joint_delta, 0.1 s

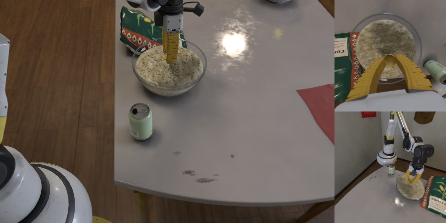R joints 46 31 121 0 90 39, 435 -427 134, -1 0 -100, -100 -8 1, 30. Torso joints 166. Camera -253 -327 706, 62 -9 -78, -12 -99 2

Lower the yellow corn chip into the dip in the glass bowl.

R493527524503496507497
